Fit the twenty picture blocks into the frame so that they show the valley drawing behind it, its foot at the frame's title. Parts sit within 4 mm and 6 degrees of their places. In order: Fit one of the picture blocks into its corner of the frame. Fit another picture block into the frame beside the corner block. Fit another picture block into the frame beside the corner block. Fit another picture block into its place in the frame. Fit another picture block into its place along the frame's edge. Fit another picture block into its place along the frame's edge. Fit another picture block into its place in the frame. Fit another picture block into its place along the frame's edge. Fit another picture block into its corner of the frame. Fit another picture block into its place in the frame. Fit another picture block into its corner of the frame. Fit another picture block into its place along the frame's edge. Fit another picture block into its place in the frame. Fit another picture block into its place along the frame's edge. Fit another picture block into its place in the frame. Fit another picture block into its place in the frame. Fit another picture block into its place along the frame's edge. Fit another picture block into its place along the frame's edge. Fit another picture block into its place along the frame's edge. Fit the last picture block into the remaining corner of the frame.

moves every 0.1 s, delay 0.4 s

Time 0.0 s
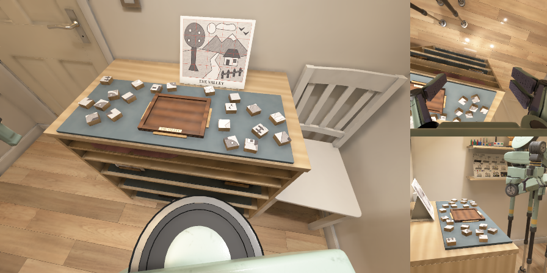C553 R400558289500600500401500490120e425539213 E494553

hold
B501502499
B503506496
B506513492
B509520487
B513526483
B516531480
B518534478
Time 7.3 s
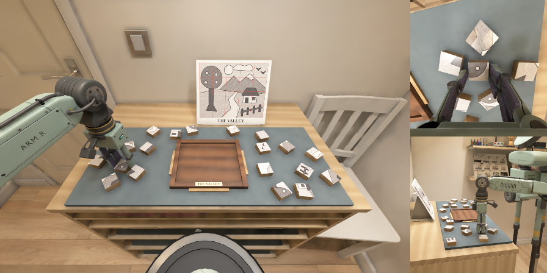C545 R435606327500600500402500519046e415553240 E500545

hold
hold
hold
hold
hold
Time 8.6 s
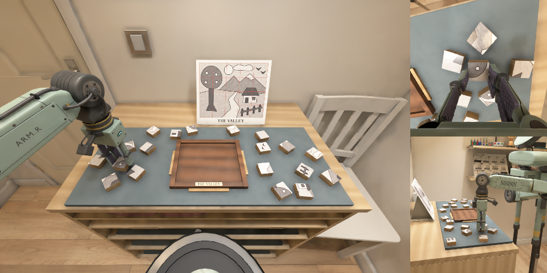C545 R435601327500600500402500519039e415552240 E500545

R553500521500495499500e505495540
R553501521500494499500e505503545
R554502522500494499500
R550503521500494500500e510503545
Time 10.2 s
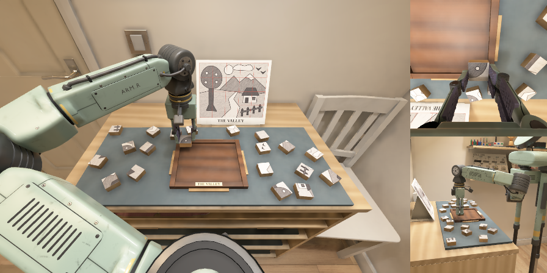C545 R484597348500600500400500500039e425545281 E500545

R498506501
hold
hold
hold
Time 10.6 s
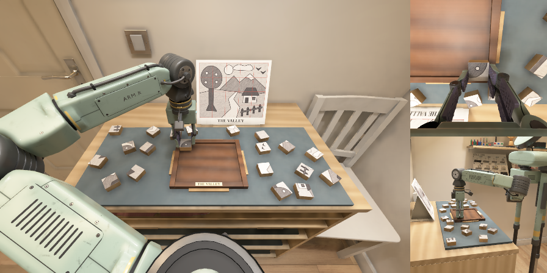C545 R484602348500600500400500500039e424548281 E500545

R500500500500500500510
R500500500500500500507
hold
hold
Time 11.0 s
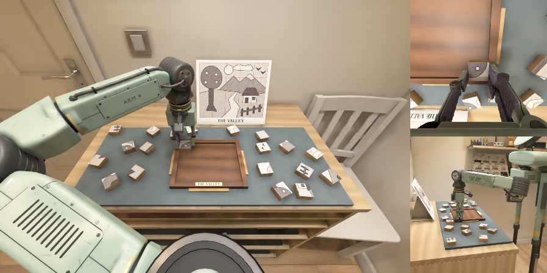C545 R484604348500600500400500500039e423549281 E500545

R500496500
R500488500
R503484498500504500500
R509485495500510500500e503493501
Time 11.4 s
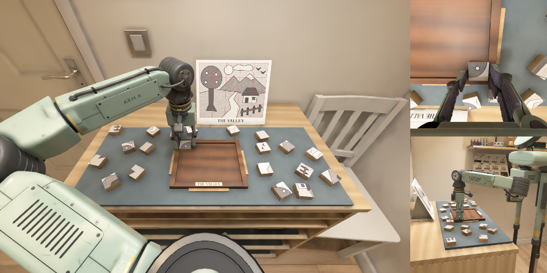C545 R484604348500600500400500500046e423549281 E500545

R520490489500521500500e504496506
R533494481500535500500e505502512
R542498476500544500500e506509519
R544500474500548500500e509511524
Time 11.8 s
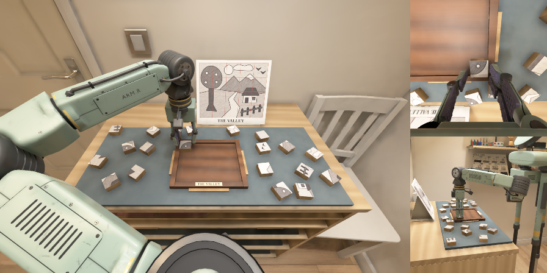C545 R484599348500600500400500503046e424548281 E500545

R545500473500550500500e512511528
R547500472500551500500e517510532
R547500472499550500500e520509534
R546501473499550500500e526509537
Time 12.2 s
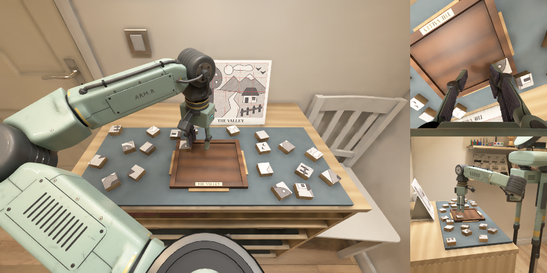C545 R498597340500600500415500552046e426548285 E500545

R546501473499550500500e529511539
R546502473500550499500e534510538
R546502473500550499500e537500533
R547503472499551500500e540489529
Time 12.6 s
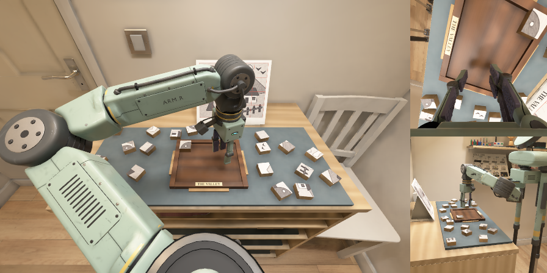C545 R518597328500600500472500596046e433552298 E500545

R545503473499549500500e544493528
R543503475500547499500e547502528
R537502479500540499500
R526502485500528499500
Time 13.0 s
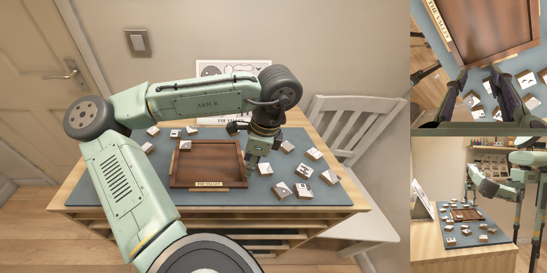C545 R537598317500600500544500590046e447555314 E500545

R515501491499517500500
hold
R501500500
R500500500500500499500
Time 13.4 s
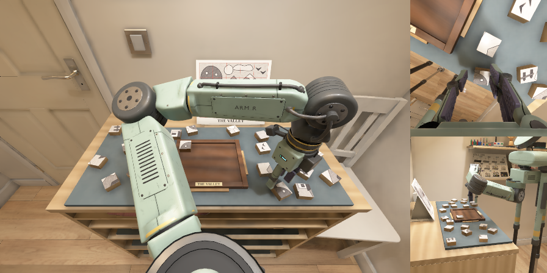C545 R552599308499600500585500552046e465553325 E500545

hold
hold
R500507500
R500514500
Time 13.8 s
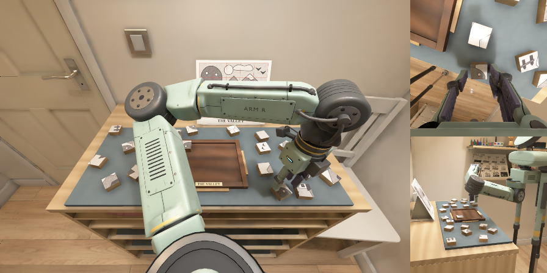C545 R556599306499600500592501538046e471555328 E500545

R500517500
R500515500500500500485
R500510500
hold
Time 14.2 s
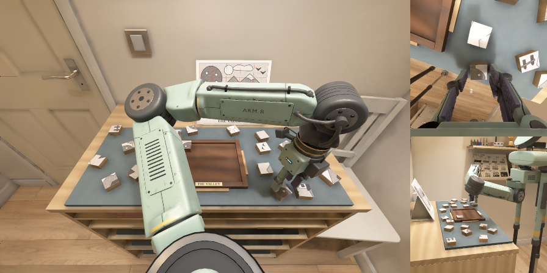C545 R557601306500600500592500538046e470555328 E500545

R500500500
hold
hold
hold
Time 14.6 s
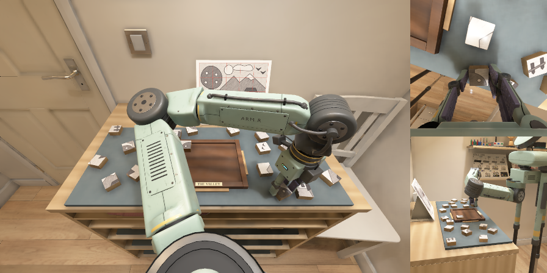C545 R557606306500600499592500538040e470559329 E500545

hold
R500498500
R500487500e500489497
R499476500500499500500
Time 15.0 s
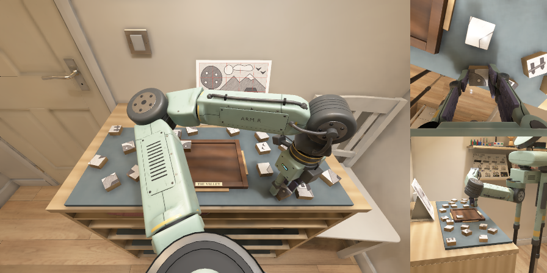C545 R557606306500600500592500538039e470559329 E500545

R494473502500493500500
R486478505500485500500
R474487511500472500500
R463494515500460500500e455489473
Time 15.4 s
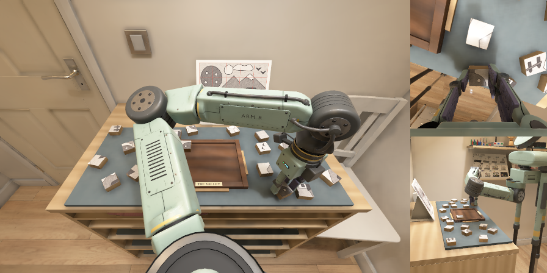C545 R556603305500600500592500538039e470557328 E500545

R457498518500453500500e450489466
R454500518500450501500e450489461
R455500518499450501500e456491460
R453500519500449501500e459490456
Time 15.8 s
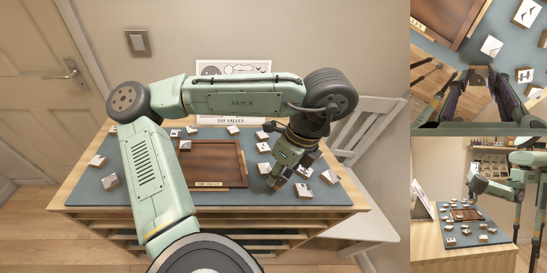C545 R549595309501600500577500563039e463552324 E500545

R455500519500450500500e465491456
R454501519500450500500e469490454
R454501519500449501500e473490455
R453501519500449501500e479489456
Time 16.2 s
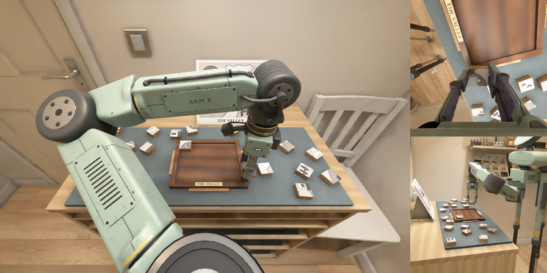C545 R530595316501600499516500599039e443548308 E500545

R454502518500449501500e481499464
R454503518500449501500e483507471
R455503518500451501500e487503472
R459503517501455501500e492494473
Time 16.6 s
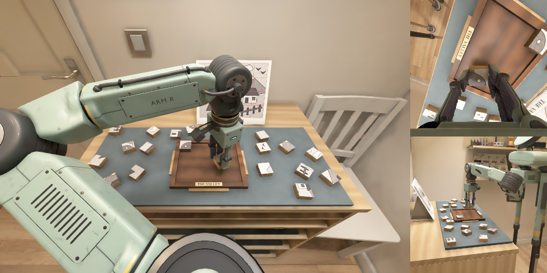C545 R511595324500600500446501584039e430545289 E500545

R469502513501466501500
R480501508500477500500e496502491
R490501504500489500500e497507498
Re499504500
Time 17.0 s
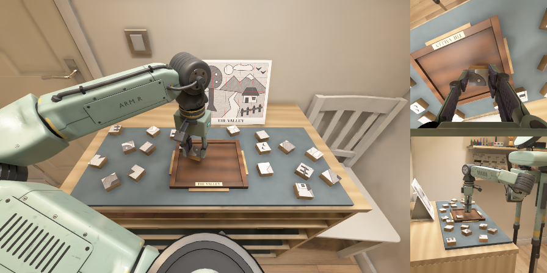C545 R494596330501600499407501536039e423545275 E500545

hold
hold
R501500500500500500500
hold
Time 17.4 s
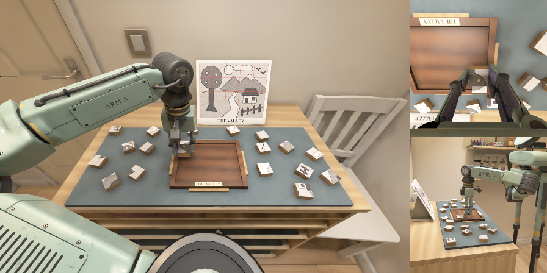C545 R484597334500600500400500500039e421545270 E500545

R500503500
R500509500
R500514500
R500515500
R499512501
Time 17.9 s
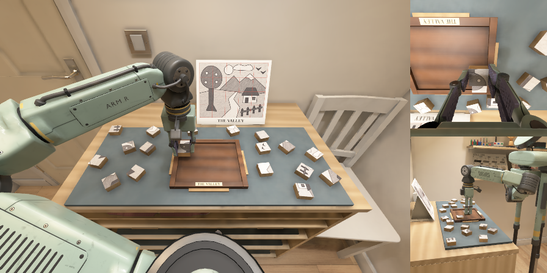C545 R484597334500600500400500500039e421545270 E500545

R499508502
R499504502
hold
hold
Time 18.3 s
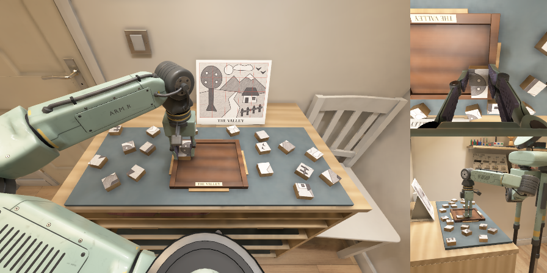C545 R484602334500600500400500500039e420547271 E500545

hold
R500500500500500500510
R500500500500500500507
hold
hold
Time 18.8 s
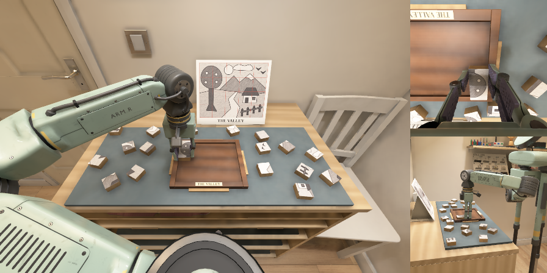C545 R484604335500600500400500500039e420549271 E500545

R500496500
R500489500
R500485504500504500500
R501487510500510500500e504496508
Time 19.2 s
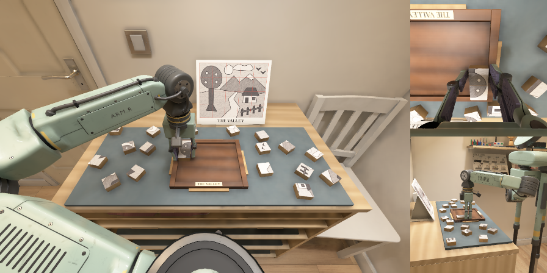C545 R484604335500600500400500500046e420549271 E500545

R502493520500521500500e505503518
R502496532500534500500e507512530
R503499541500543500500e510516537
R504500546500547500500e514516540
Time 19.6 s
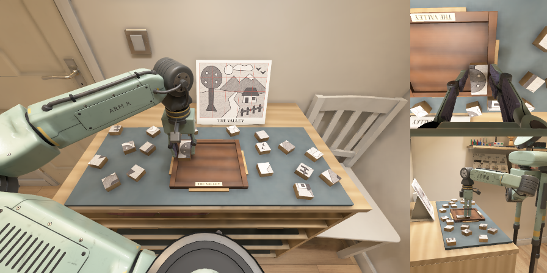C545 R484600336500600500400500502046e420548272 E500545

R504501546501549500500e516516539
R504502544501548501500e517514535
R503503538501540501500e516511529
R503503527501528500500e512503518
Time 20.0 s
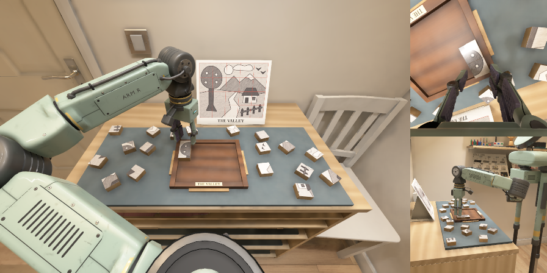C545 R485598350501600500414501551046e423551282 E500545

R501501515501516500500e507496508
R500500506501507500500e503495502
R500500502501502500500
hold
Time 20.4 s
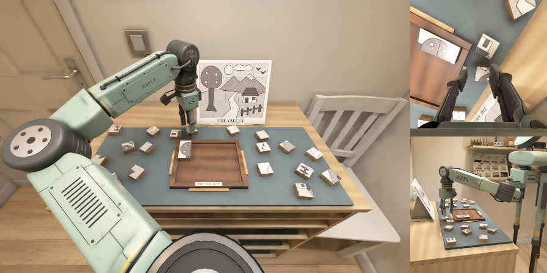C545 R486599365500600499455501589046e430557297 E500545

hold
R500506500
R500513500
R500518500500499500500
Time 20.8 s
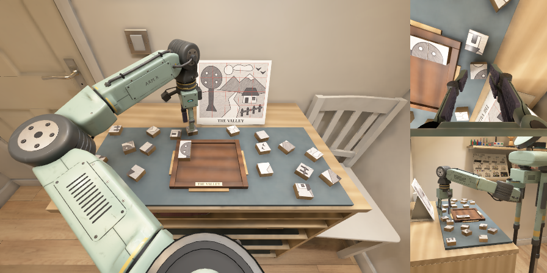C545 R486599369500600500469500595046e432556300 E500545

R500516500500499500485
R500509500
hold
hold
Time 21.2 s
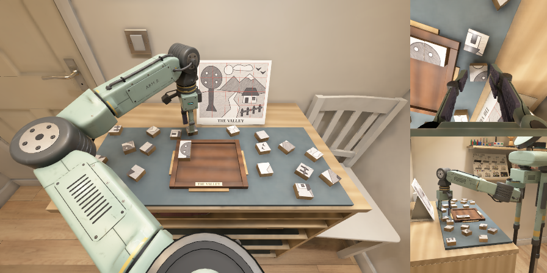C545 R486603369500600500469500595046e432558299 E500545

R500500500
hold
hold
hold
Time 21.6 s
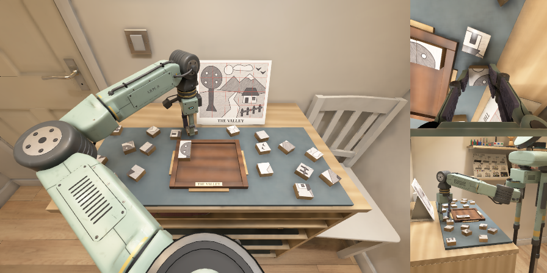C545 R486606369500600500468500595040e431560300 E500545

R500498500
R500489500
R500479499500499500500e503486499
R501477498500493500500
R502480495500485500500
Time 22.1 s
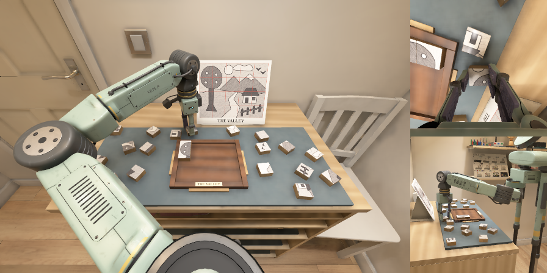C545 R486606369500600500468500595039e431560300 E500545

R503488492500471500500
R505494488500459500500e499485491
R506499486500452500500e499483489
R506499485500448500500e499482488
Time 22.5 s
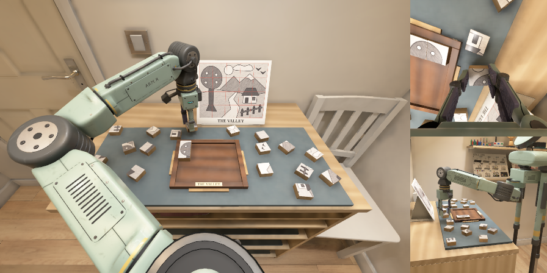C545 R486599369500600500465500594039e432556299 E500545

R505500485499448499500e499483488
R505500485499448499500e499486489
R506500485500447500500e497496493
R506500486500448500500
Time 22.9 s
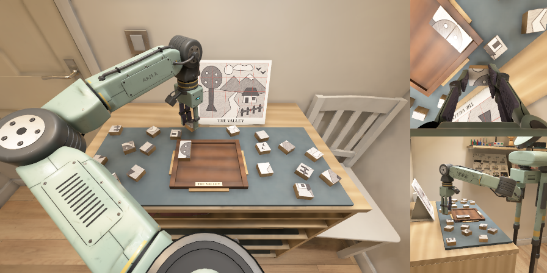C545 R488596365500600500428500570039e432550296 E500545

R506501486500448500500e496501495
R506501485500448500500e497498494
R506501485500447500500e496504496
R505500486500449499500e497499494
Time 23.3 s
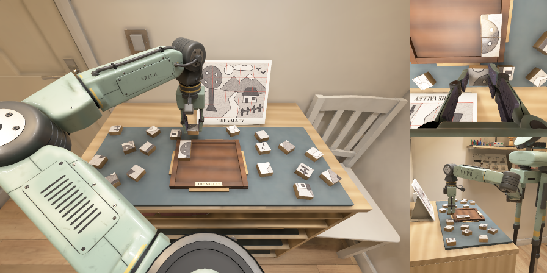C545 R491596358500600500400500493039e431545291 E500545

R505501486500449499500e496503495
R505501487500452500500e498498495
R504501490499463500500
R503500493499476500500
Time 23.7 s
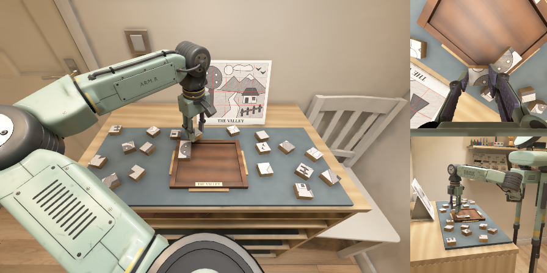C545 R493596353499600500425500434039e430544289 E500545

R501500497500489500500
hold
R500500500
hold
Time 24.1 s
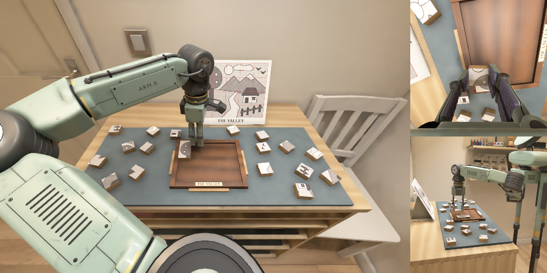C545 R495597347500600500486500401039e429543287 E500545

R500501500
R500506500
R500512500
R500515501
R500515501
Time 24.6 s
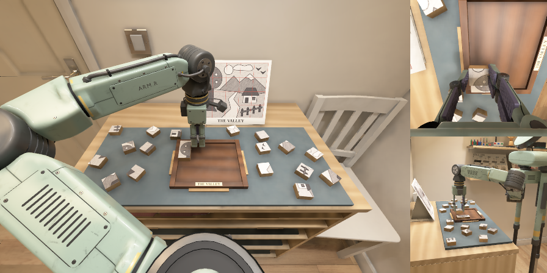C545 R496597346500600500500500400039e429542286 E500545

R499510501
R498506501
hold
hold
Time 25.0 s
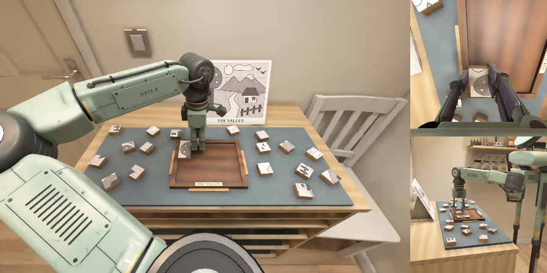C545 R496602346500600500500500400039e428544287 E500545

hold
R500500500500500499510
R500500500500500499507
hold
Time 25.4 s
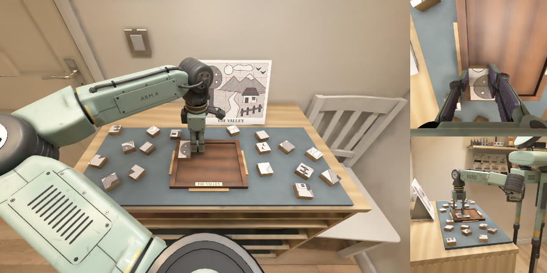C545 R495604347500600500500500400039e428546287 E500545

hold
R500496500
R500489500
R496484500500499500500
R487485500500497501500
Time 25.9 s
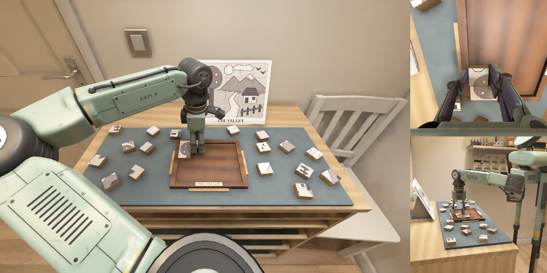C545 R495604347500600500500500400046e427546287 E500545

R471489501500493501500e492496481
R454495501500490500500e487499471
R441498501500487500500
R436500500500486500500
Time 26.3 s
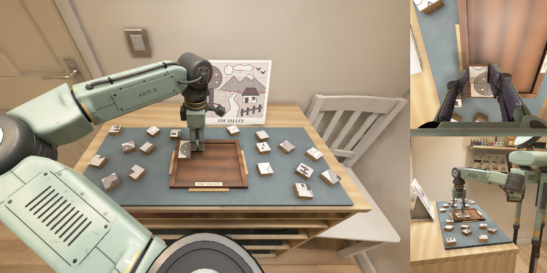C545 R495601347501600500500500400046e428545286 E500545

R434501500500485500500e487507468
R434502501500485500500e490506472
R434502501500486501500e493504476
R437503501500486501500e494506481
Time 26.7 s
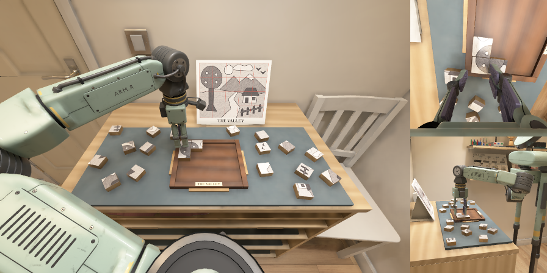C545 R478597347500600500514500401046e423545275 E500545

R447504500500488501500e496505487
R463504500500492501500e498502492
R480502501500496501500
R492501501
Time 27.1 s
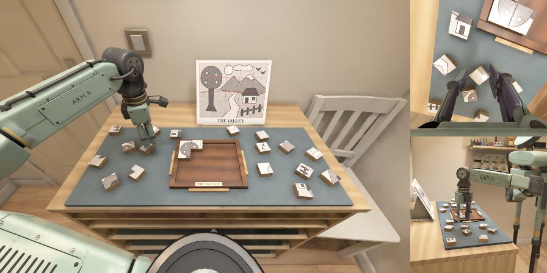C545 R453598347501600500532500405046e418548263 E500545

hold
hold
hold
hold
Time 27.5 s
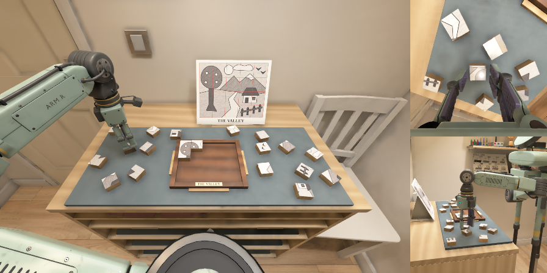C545 R433599347500600500546500411046e417549259 E500545

hold
R501499501
hold
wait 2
R500507499
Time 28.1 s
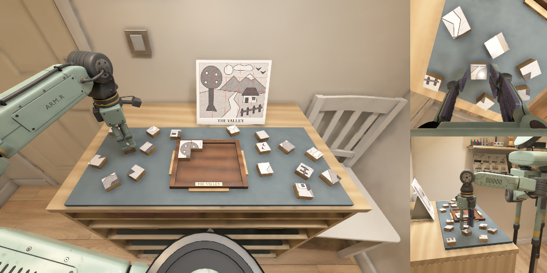C545 R433599347500600500546500411046e417549259 E500545

R500514498500499500500
R500518499
R500516500500500500485
R500510500
hold
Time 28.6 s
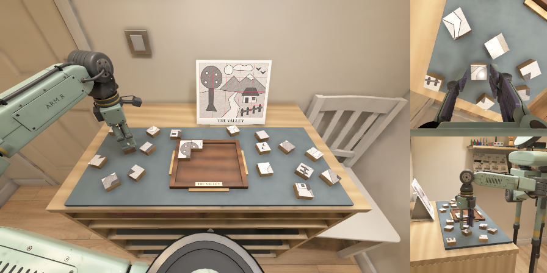C545 R433599347500600500546500411046e417550259 E500545

hold
hold
hold
hold
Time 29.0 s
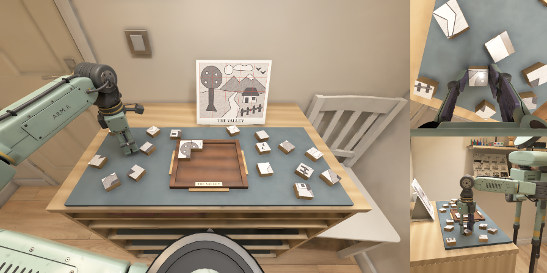C545 R433606347500600500547500412042e416553259 E500545

hold
R500498500
R500487500
R501476500500501500490
